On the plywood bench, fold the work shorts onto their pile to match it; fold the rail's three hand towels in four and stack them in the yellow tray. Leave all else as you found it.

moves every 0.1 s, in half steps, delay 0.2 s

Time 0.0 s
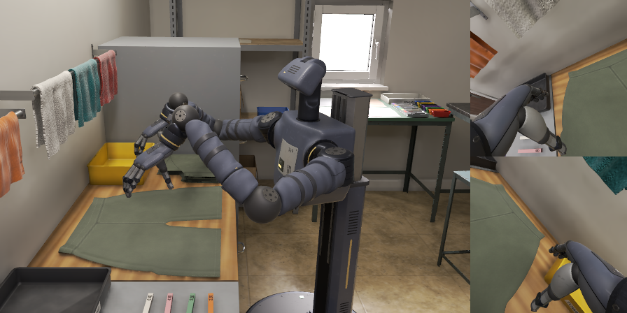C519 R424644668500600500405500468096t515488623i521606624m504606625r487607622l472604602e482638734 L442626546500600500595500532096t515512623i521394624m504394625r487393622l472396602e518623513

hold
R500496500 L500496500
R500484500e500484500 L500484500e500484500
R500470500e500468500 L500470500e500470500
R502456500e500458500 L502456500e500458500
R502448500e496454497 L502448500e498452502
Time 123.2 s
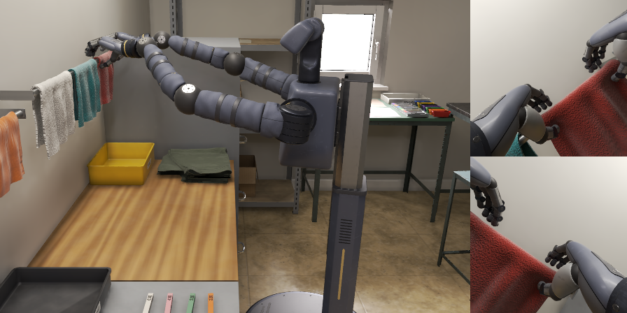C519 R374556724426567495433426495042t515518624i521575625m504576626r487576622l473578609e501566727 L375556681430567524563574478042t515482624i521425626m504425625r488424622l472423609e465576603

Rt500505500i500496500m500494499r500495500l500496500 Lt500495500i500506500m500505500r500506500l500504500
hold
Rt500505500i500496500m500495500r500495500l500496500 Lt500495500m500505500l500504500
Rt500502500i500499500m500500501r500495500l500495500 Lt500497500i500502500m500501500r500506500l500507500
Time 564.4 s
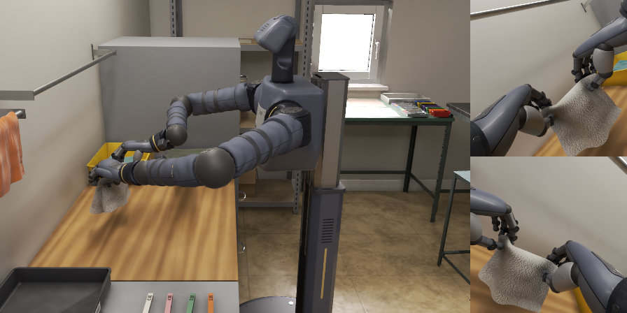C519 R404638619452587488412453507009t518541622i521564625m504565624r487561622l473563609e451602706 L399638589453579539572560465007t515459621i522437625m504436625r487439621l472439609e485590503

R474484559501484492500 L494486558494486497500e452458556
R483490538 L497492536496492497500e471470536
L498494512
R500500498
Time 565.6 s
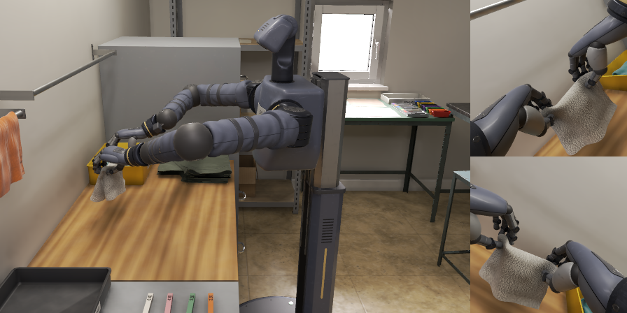C519 R398635632459590483409458496008t518541622i521563625m504565624r487561622l473563609e458597720 L397636602452582531577556471007t515459621i522438625m504436625r487439621l472439609e475582513

hold
R499500504500498500500 L499498504498498500500
R488494527501492496500 L496494526496492497500
R477490551503486492500 L495488552497488495500
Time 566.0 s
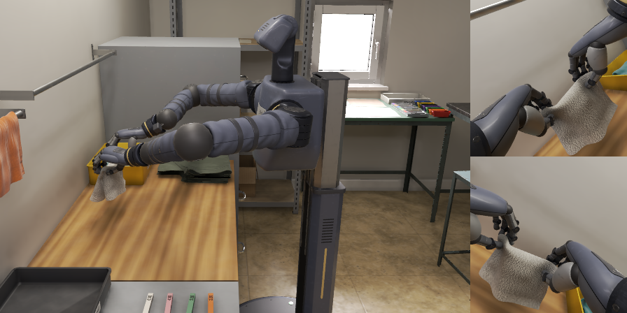C519 R398635632459590483409458496008t518541622i521563625m504565624r487561622l473563609e458597720 L397636602452582530577556471007t515459621i522438625m504436625r487439621l472439609e475582514

R468486566504482488500e537464554 L492486568495486491500
R468486568504480486500 L492486570493484489500e460460581
R469484564506480489500 L491486565493484489500e466456584
R471486563506482489500 L491486565493484489500
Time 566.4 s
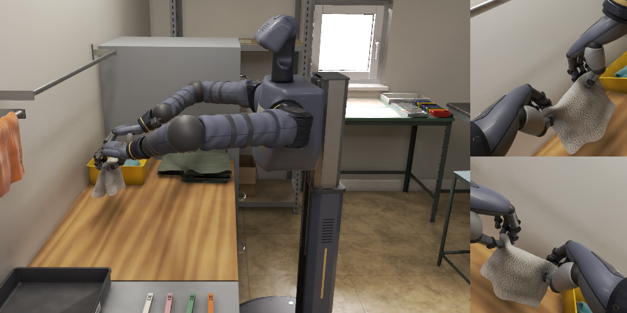C519 R394633642467593482408464485008t518541622i521563625m504565624r487561622l473563609e465591730 L396633612453585524582552476007t514459621i522438625m504436625r487439621l472439609e467576527

R471486563506482487500 L491486565493484489500
R469486564506482487500 L490486569493486489500t502491497
R467490564506482487500 L490488569493486489500e485480591
R469490560504482488500 L491490567493484489500e489486591
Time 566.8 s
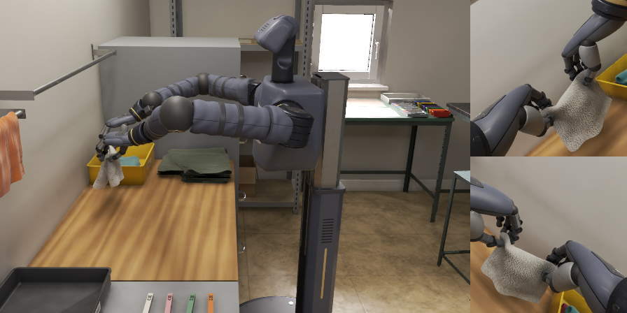C519 R388631655478596482408474471008t518541622i521563625m504564624r487561622l473563609e470586736 L394631626459590515589543484008t514459622i522438625m504436625r487439621l472439609e462571546

R475490549503484490500 L492490555495486491500e490510571
R483492536503488492500 L496494540497492494500e492524543
R492496517 L499498518499496496500e495520522
Lm500503499e499506506
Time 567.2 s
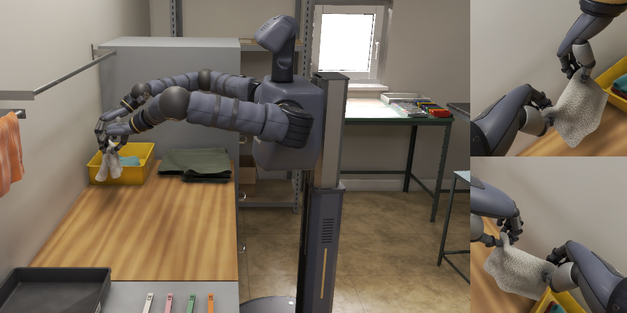C519 R382629667488598482410482460008t518541622i521563625m504564624r487561622l473563609e471583736 L392629639465593507593536491008t514460622i522438625m504436625r487439621l472439609e460571561

hold
hold
hold
hold
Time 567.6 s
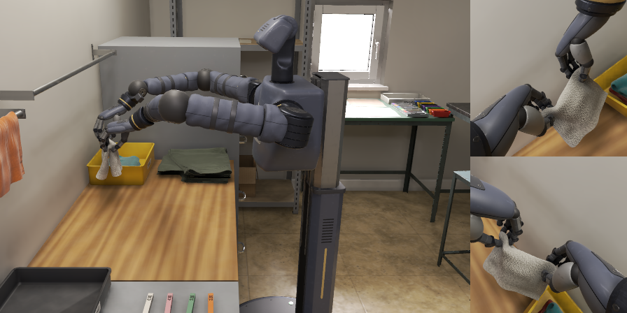C519 R381628668490598483411483458008t518541622i521563625m504564624r487561622l473563609e471584736 L392629641466594506593535492008t514460622i522438625m504436624r487439621l472439609e460572562

hold
hold
hold
hold
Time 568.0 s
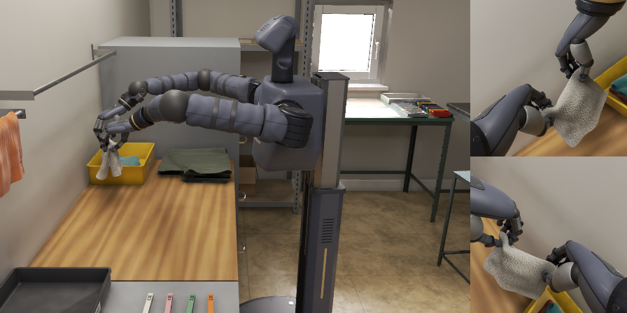C519 R381629668490598483411483458008t518541622i521563625m504564624r487561622l473563609e471584736 L392629641466594506593535492008t514460622i522438625m504436624r487439621l472439609e460572562

hold
R500500500
hold
hold
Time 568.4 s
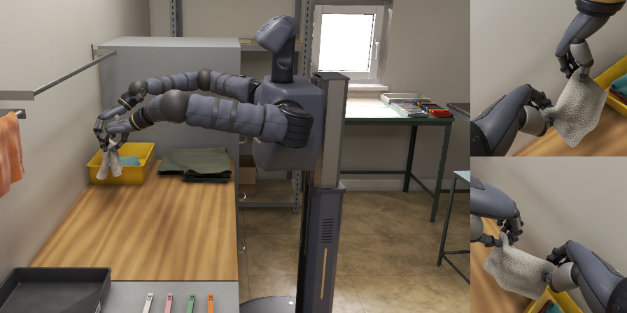C519 R381629668490598483411483458008t518541622i521563625m504564624r487561622l473563609e471584736 L392629641466594506593535492008t514460622i522438625m504436624r487439621l472439609e460572562

hold
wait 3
Re498512500
Re498528502
Re500542500 Le500500500
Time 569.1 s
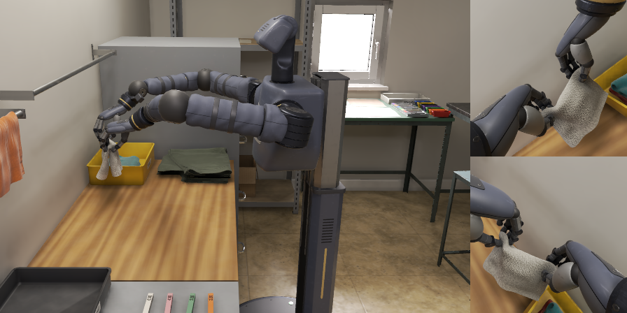C519 R381629668490598483411483458008t518541622i521563625m504564624r487561622l473563609e471585736 L392629641466594506593535492008t514460622i522438625m504436624r487439621l472439609e460572562

Re500546498 L500500500
Re501548496
Re497548492
Re497548490
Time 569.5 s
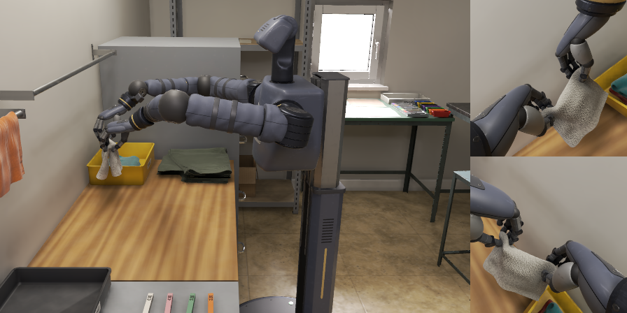C519 R381629668490598483411483458008t518541622i521563625m504564624r487561622l473563609e471594736 L392629641466594506593535492008t514460622i522438625m504436624r487439621l472439609e460572562

Re498546488
Re498548486
Re497550481
Re495552477
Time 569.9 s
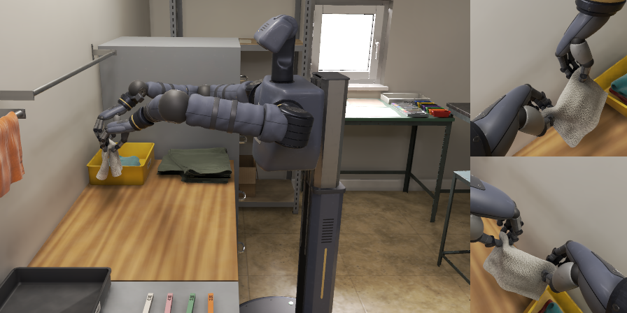C519 R381629668490598483411483458008t518541622i521563625m504564624r487561622l473563609e470604733 L392629641466594506593535492008t514460622i522438625m504436624r487439621l472439609e460572562

Re496552473
Re494552469
Re495552465
Re494554459
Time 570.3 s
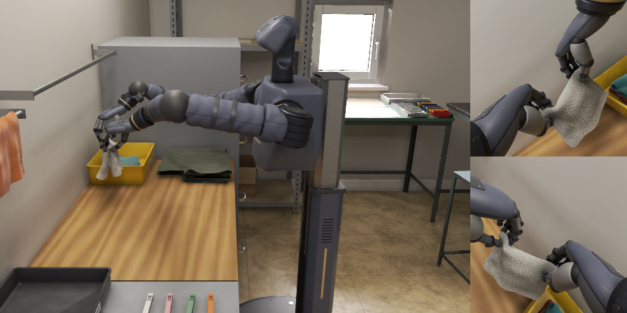C519 R381629668490598483411483458008t518541622i521563625m504564624r487561622l473563609e470615728 L392629641465594506593535492008t514460622i522438625m504436624r487439621l472439609e460572562

Re493552452
Re491550448
Re492546444
Re491540446
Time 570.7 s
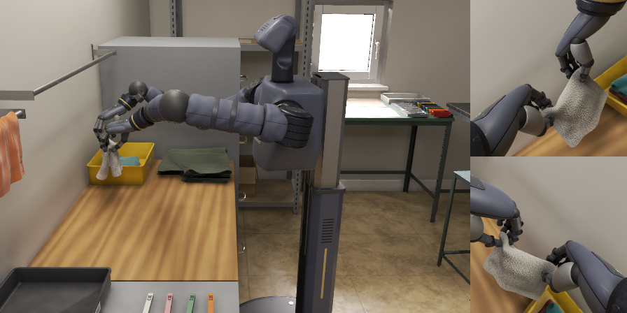C519 R381629668490598482411483458008t518541622i521563625m504564624r487561622l473563609e468626718 L392629641466594506593535492008t514460622i522438625m504436624r487439621l472439609e460572562

hold
hold
hold
hold
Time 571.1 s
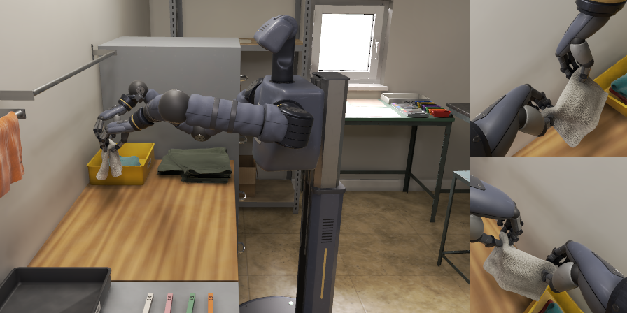C519 R381629668490598482411483458008t518541622i521563625m504564624r487561622l473563609e467632711 L392629641466594506593535492008t514460622i522438625m504436624r487439621l472439609e460572562

hold
hold
B500500498
B502500488
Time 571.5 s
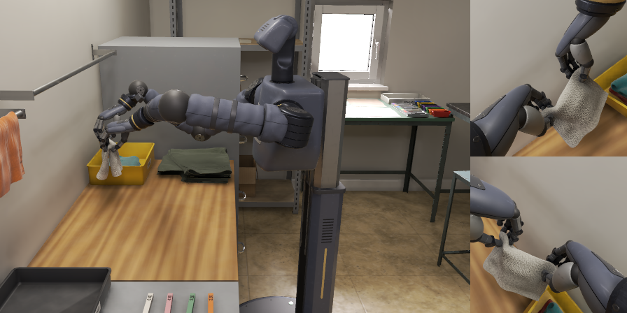C519 R381629668490598483411483458008t518541622i521563625m504564624r487561622l473563609e467632712 L392629641465594506593535492008t514460622i522438625m504436624r487439621l472439609e460572562

B504500471
R499500504 L499500504 B506500454
R501502508500500500500 B507500442
L503500506 B509499434
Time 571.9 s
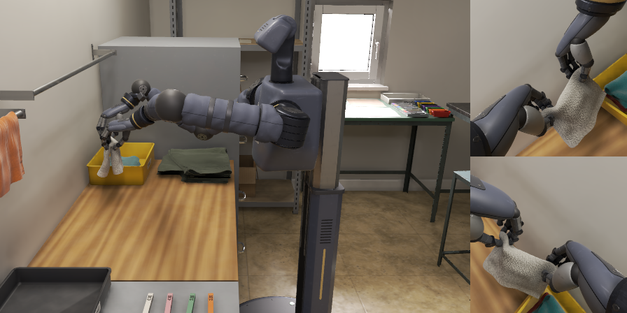C519 R384628680488598484408483465008t517541622i521563625m504564624r487561622l473563609e473631717 L392629652466594509593535485008t514460622i522438625m504436625r487439621l472439609e454572569

B509499432
R500498500i499493498 B509499436
B507500445
B506500457
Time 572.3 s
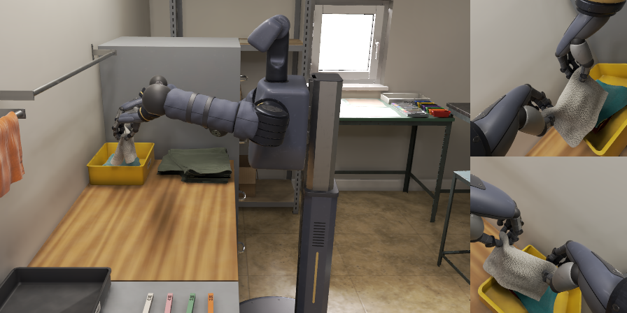C519 R395629712486598486403483484007t516541621i521563625m504564624r487561622l473563609e489632731 L398629683469594515588535467008t515460622i522438625m504436625r487439621l472439609e442572589

Rt501508497r500499500 L499498496 B504500473
R501498496
R497500494l500499500 L497498494
hold
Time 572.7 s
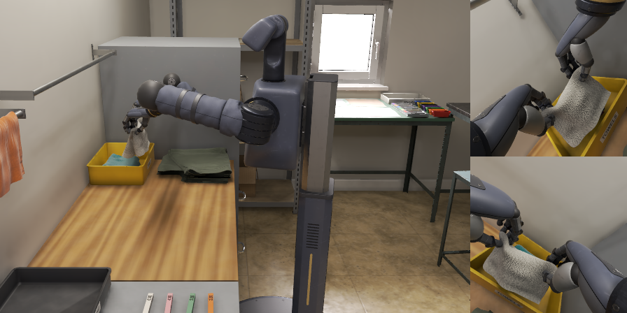C519 R402629726484598487402483492007t516541621i521562624m504564624r487561622l473563609e498632736 L402629696470594518585535460008t515460622i522438625m504436624r487439621l472439609e438572599

R500498498
L502500500
hold
hold
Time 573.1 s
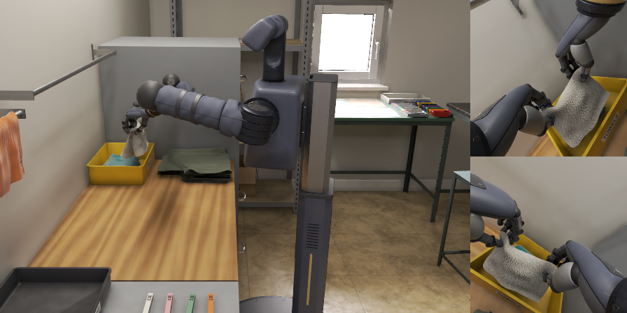C519 R401629725484598488402483492007t516541621i520562624m504564624r487561622l473562609e497632736 L402629695470594518585535460008t515460622i521438625m504436624r487439621l472439609e438572598

hold
hold
hold
hold
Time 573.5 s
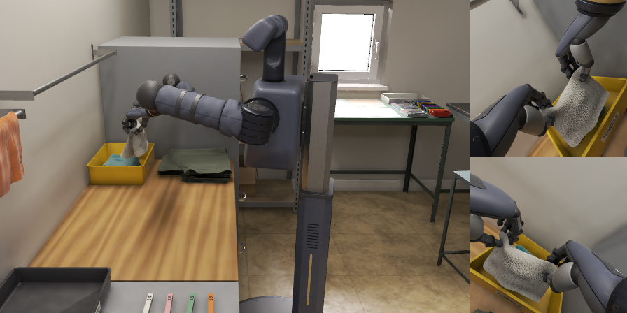C519 R401629725484598488402483492007t516541621i520562624m504564624r487561622l473562609e497632736 L402629695470594518585535460008t515460622i521438625m504436624r487439621l472439609e438572598

hold
hold
hold
hold
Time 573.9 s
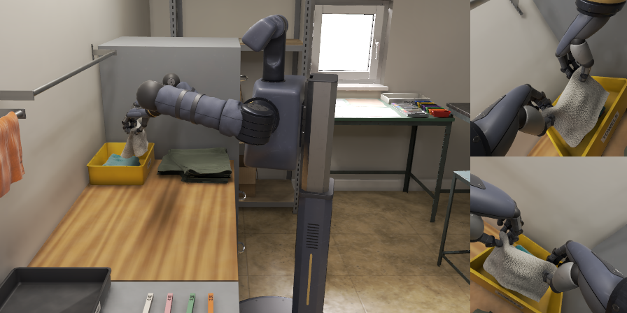C519 R401629725484598488402483492007t516541621i520562624m504564624r487561622l473562609e497632736 L402629695470594518585535460008t515460622i521438625m504436624r487439621l472439609e438572598

hold
hold
hold
hold
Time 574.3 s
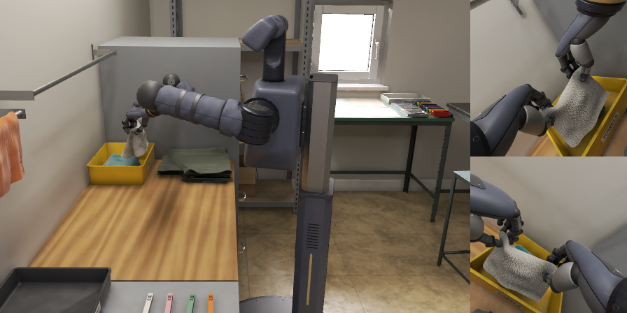C519 R401629725484598488402483492007t516541621i520562624m504564624r487561622l473562609e497632736 L402629695470594518585535460008t515460622i521438625m504436624r487439621l472439609e438572598

hold
hold
hold
R497506504 L497506504
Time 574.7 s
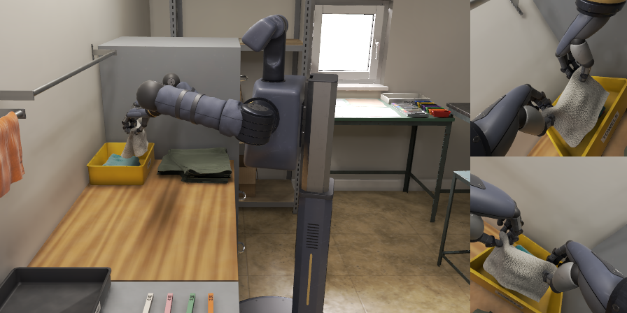C519 R401629725484598488402483492007t516541621i520562624m504564624r487561622l473562609e497632736 L402629695470594518585535460008t515460622i521438625m504436624r487439621l472439609e438572598

R493514509500500498500 L493514509e497526504
R488524512 L490524515500502498500e497542510
R486530514500500498500 L488530514499502496500e497550508
R490536511501500496500 L490534511e497556504
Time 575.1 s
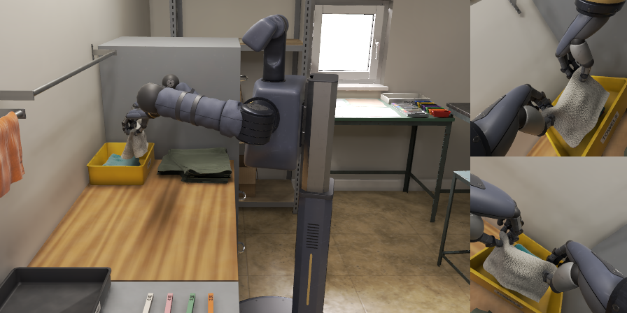C519 R400631726485598488402484492007t516541622i520562624m504564624r487561622l473562609e497632735 L400632697471594518585534460008t515460622i521438625m504436624r487439621l472439609e437577599

R497536508 L495534507e498556502
R502538502 L502536502e500554498
R506538501 L506538501500500500500e501552496
R508538501 L506540499e503552496
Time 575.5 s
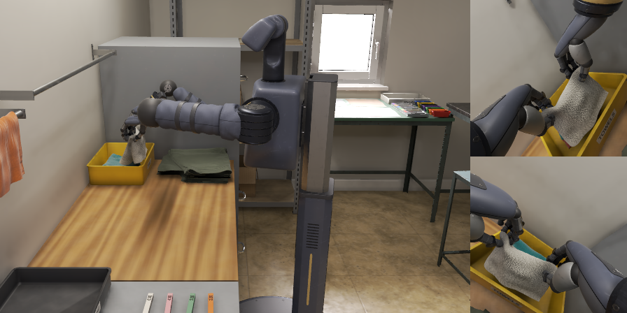C519 R399639728487598488401486492007t516541622i520562624m504564624r487561622l473562609e498634735 L399639699472594517585533459008t515460622i521438625m504436624r487439621l472439609e437588600

R506536501 L504536499e505552497
R494532499 L496532499e506550497
R484528500502502502500 L484528500502500502500e507546495
R472522500 L470524500e508542497
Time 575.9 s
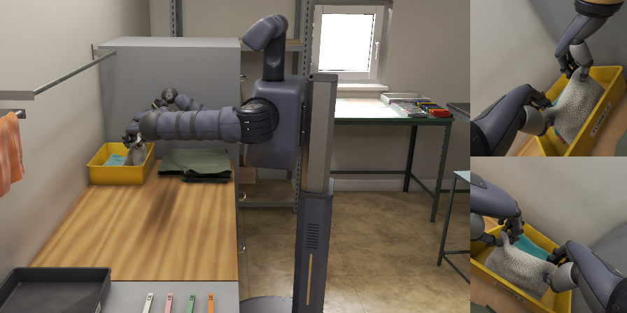C519 R399647728487598488401486492007t516541622i520562624m504564624r487560622l473562609e501637734 L400647699472595517585532459008t515460622i521438625m504436624r487439621l472439609e438600599

R464520499500500502500 L464520499502500502500
R462516499499500504500 L464518497501500504500
R464516499 L466516499
R465514501501500504500 L466514499502500502500
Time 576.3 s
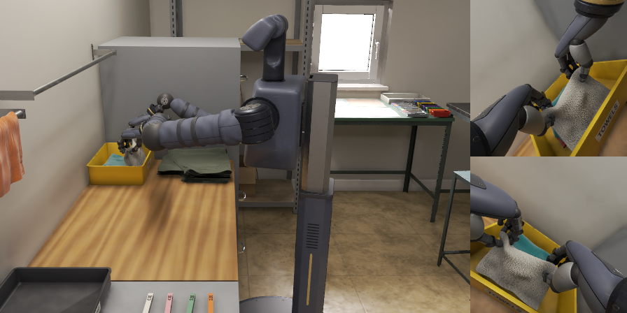C519 R392652728485598488402484492007t516541622i520562624m504564624r487560622l473562609e497637731 L393652699470594518584535459008t515460622i521438625m504436624r487439621l472439609e439606600

R464512501 L464512499504500503500
R464514499499500504500 L464514499501500504500
R466514497499502504500 L464516499501500504500
R468516499499502504500 L466516499
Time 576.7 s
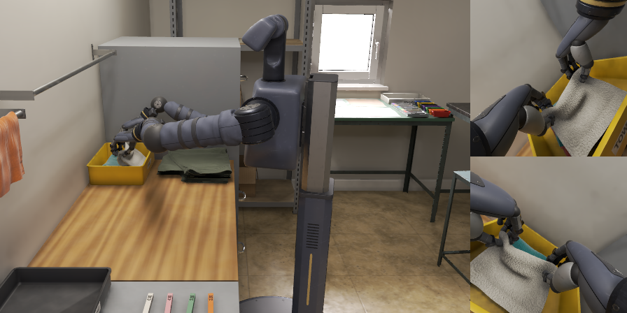C519 R384655728483598488402482492007t516541621i520562625m504565624r487560622l473562609e491635727 L385655699469593519584537459007t515459622i521438625m504436625r487439621l472439609e440607601

R466516499499500504500 L466516499500500502500
R466518499499500504500 L468518499499500504500
R468518499501500504500 L468520499
R476516501501502504500 L474516498
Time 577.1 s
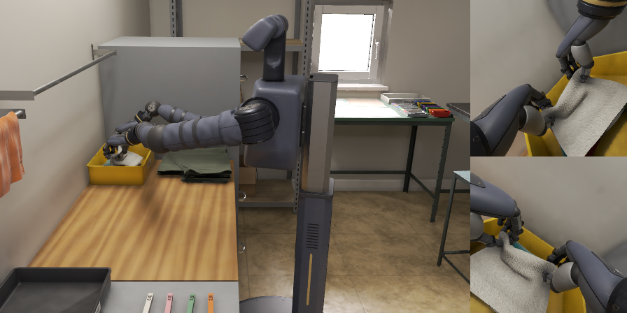C519 R378658728481597488402480493007t516541621i520562625m504565624r487561622l473562609e488633725 L378658699467592519583538459007t515459622i521438625m504436625r487439621l472439609e442609604

R482510499 L482510499500500502500
R492506501
hold
R500500500 L500500498
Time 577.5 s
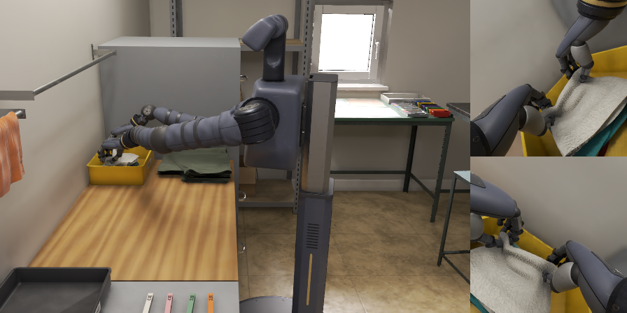C519 R373661728479597488403478493007t516541621i520562625m504565624r487561622l473562609e484631722 L373661699466592519583539459007t515459622i521438625m504436625r487439621l472439609e444610607

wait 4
L498500498
hold
hold
hold
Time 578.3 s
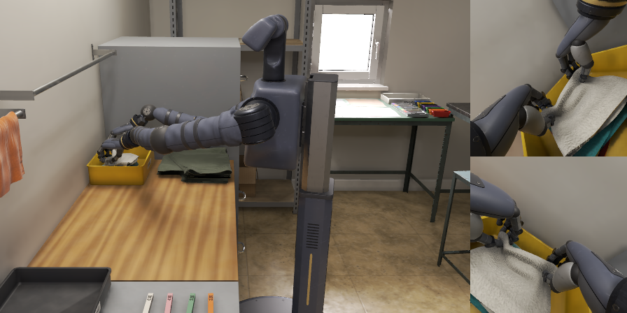C519 R373661728479597488403478493007t516541621i520562625m504565624r487561622l473562609e483631722 L373661698466592519582539459007t515459622i521438625m504436625r487439621l472439609e444610607

hold
R498498500t501506498i500494499l500501500 L498500500t501493498i499508498
R494498501t500498501i500499500m500500501r500503500l500504500 L496498499t501501500i499503499m500501500r500497501l500497500
R492496501t499488502i500503500m500502501r500506500l500507500 L494494499t500511502i500498500m500498500r500494501l500493500
R492494499t499486503i500505501m500503501r500507500l500507500 L492492499t500513502i500496500m500498500l500493500
R492494499t499483502i501509501m500505501r500508500l500507500 L492494501t499516502i500492500m500493500r500493500l500492500
R492494499t500491501i500504500m500503500r500504500l500503500 L492494501i500495500m500497500r500497500l500496500
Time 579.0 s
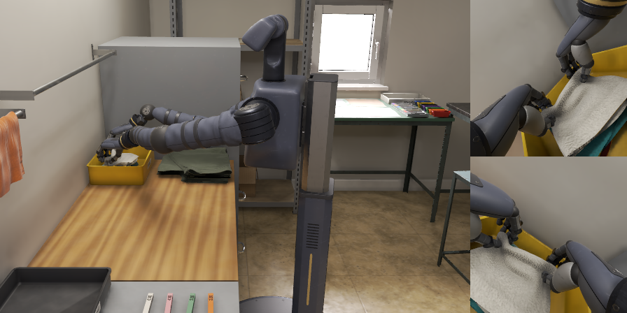C519 R372661728479597488403478493015t516535623i521564625m504566625r487565622l473567609e482630721 L372661698466592519583539459015t516465623i521436625m504435625r487435622l472434609e444610608

R490486499t500493500i500505500m500505500r500505500l500505500 L490486501t500508500i500494500m500494500r500494500l500494500
R488474498t500499500i500501500m500502500r500502500l500502500 L488474500t500505500i500497500m500497500r500496500e495480503
R490454499500500502500t500497500i500504500m500504500r500504500l500504500 L490452499i500497500m500496500r500495500l500496500e489472494
R494434499499500504500t500497500m500503500l500503500 L494434497500498502500i500498500m500497500l500497500e484464488
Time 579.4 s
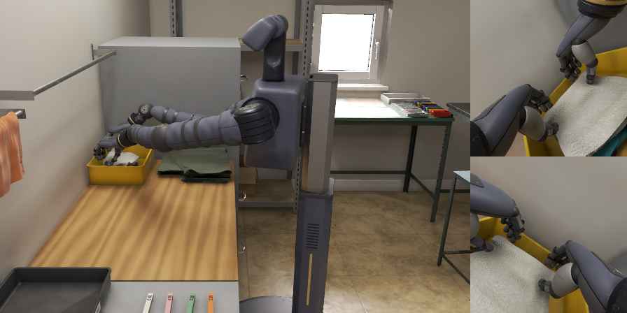C519 R370658728479597488403478493034t515522624i521571626m504571625r487571622l473573609e480627721 L370658698466592519582539459035t515479624i521429625m504429625r487429622l472427609e444608609

R504426501501500508500i500503500m500503500r500503500l500503500 L503428496501498504500r500498500
R512428500503500510500t500497500i500502500m500502500l500502500 L513430496501500504500t500501500i500498500m500498500r500498500l500498500
R523440497503500510500 L522438489501500504500
R529448494503502510500i500502500m500502500r500502499l500502500 L531448484501498506500t500502500i500498500m500498500r500498500l500498500
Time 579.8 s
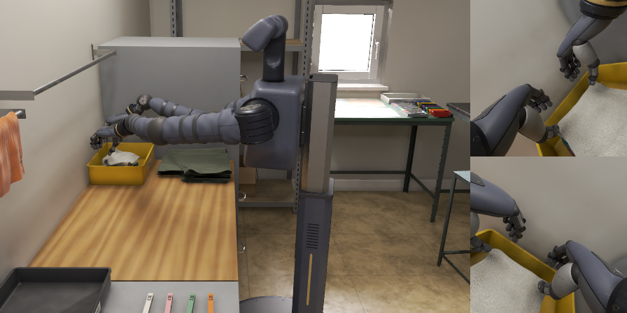C519 R369645728474596489404474493040t515519624i521574626m504574625r487575622l473577609e480626723 L369645698464591520582541460040t515481624i521426625m504426625r487425622l472424609e440601605

R540456489503504510500 L542454476501496506500
R548458487502504512500t500498500i500502500m500502500r500502500l500502500 L551458469501496506500t500502500i500498500r500498500l500498500e481480449
R553462483502504512500 L555462465501498506500e483482451
R555466483502502512500i500502500m500501500r500502500l500502500 L558466464501498506500t500502500i500498500m500498500r500498500l500498500e486486456
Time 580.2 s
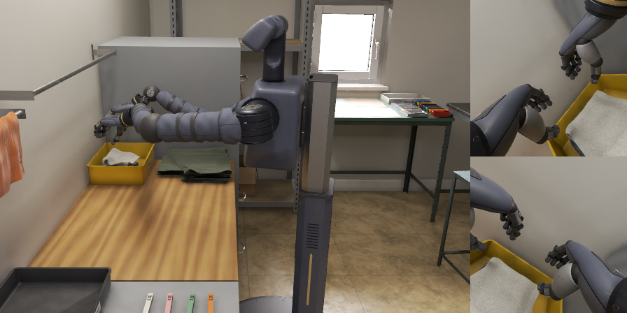C519 R376634727466594491406466495044t515518624i521576626m504576626r487577621l473579609e488631727 L377634694460589520581545462044t515482624i521424625m504423625r487423622l472422609e436597595

R553470483503502510500i500501500m500501500r500501500l500501500 L558470464501498504500e488484456
R549472483503502508500t500498500i500502500m500502500r500502500l500501500 L553470465501498504500t500502500i500498500r500498500l500498500
R549472483503502508500i500501500r500501500l500501500 L551472465r500499500
R549472481503502508500i500502500m500502500r500502500l500502500 L554474463500498502500t500502500m500498500r500498500l500498500
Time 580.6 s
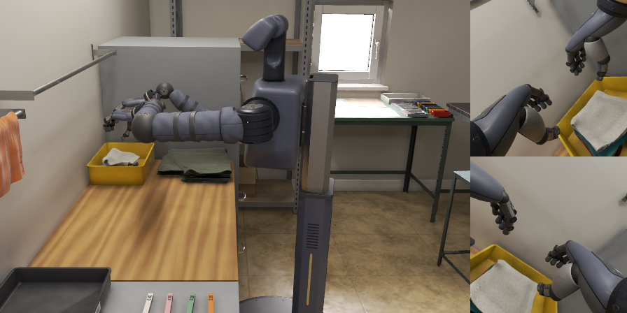C519 R386627724459591494409458496047t515516624i521578626m504578626r487579622l473581609e495636730 L387627687455587520579549464047t515484624i521422625m504422625r487422622l472420609e434594587

R551476479503500508500i500501500 L556476461502498502500i500499500r500499500
R549478481501500506500t501499500i500501500 L554478461501498504500i500499500r500499500
R541484484501500506500 L543484468e497490475
R530490488 L529490478e498490484
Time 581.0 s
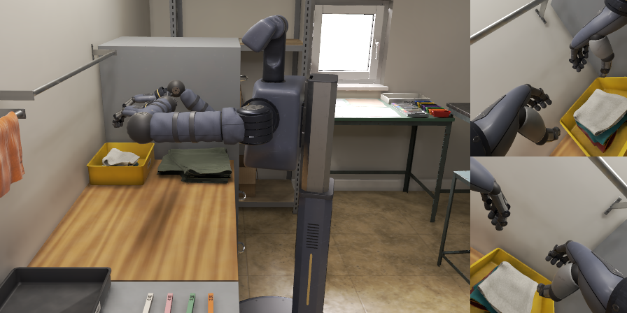C519 R398621719452588497412452496050t514515624i521580626m504580626r487580622l473582609e504641732 L400621678453586521578552466051t514486624i521421625m504420625r487420622l472418609e432593578

R515496494t500499500 L516496488500500500500e499492492
R504500499500500500500 Le500496500
hold
hold
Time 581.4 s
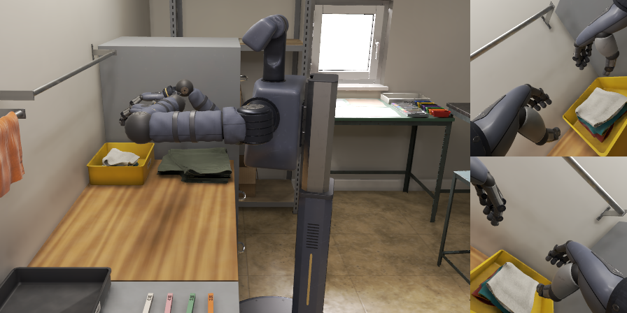C519 R403619717450587497414450496051t515514624i521580626m504580626r487581622l473582609e506642732 L406619674451585521578553466051t514486624i521420625m504420625r487420622l472417609e432591576

hold
L500500500
R500500498 B498500504
B494500514
B488500529
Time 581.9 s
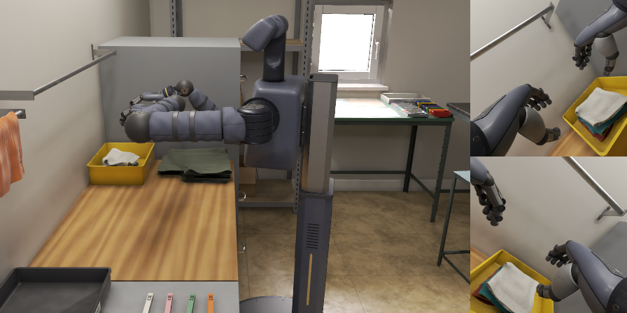C519 R403619717450586497414450496052t515513624i521580626m504580626r487581622l473582609e506642732 L405619674451585521578553466051t514486624i521420625m504420625r487420622l472417609e432591576

R501498494 L503498494 B482499544
B476499557
B472498566
R502498498 L502498498 B469498572
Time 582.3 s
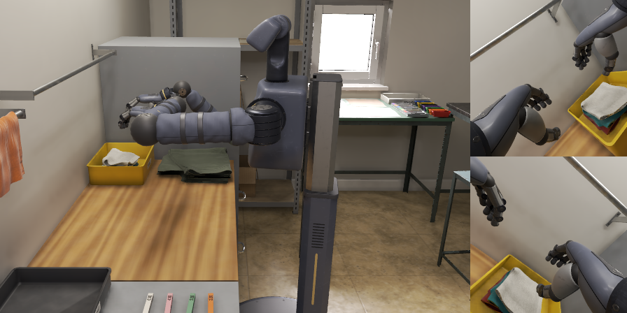C519 R400620706450587493414450490052t515513624i521580626m504580626r487581622l473582609e503642728 L406619664450585517580553472051t514486624i521420625m504420625r487420622l472417609e440591567

B468498576
R500498500 B468498575
L500500498 B470498573
B473498566
